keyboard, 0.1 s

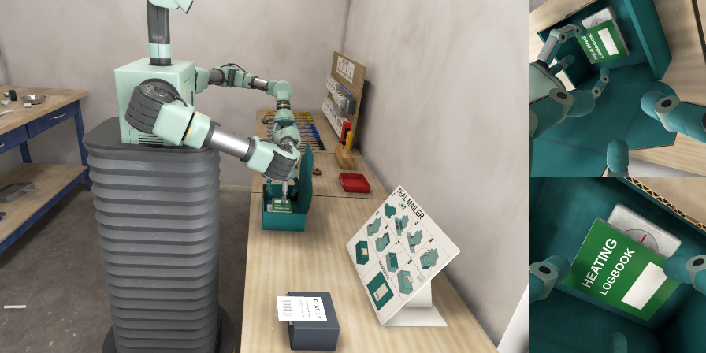R 108 633 1206, 0 100 3, -2 -3 100, 80, tips 0 -48 147, 41 23 147, -42 24 147. L 114 483 1377, 8 83 -55, -9 55 83, 42, tips 0 29 147, 25 -14 147, -25 -14 146. Base. Camera 721, 3 42 91, 100 -6 0

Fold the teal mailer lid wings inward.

R> d1 r17 s15 i6 e1 l1 x20 thumb 0 5 0 index -4 -2 0 middle 4 -1 0 L> d6 r3 s4 k2 l1
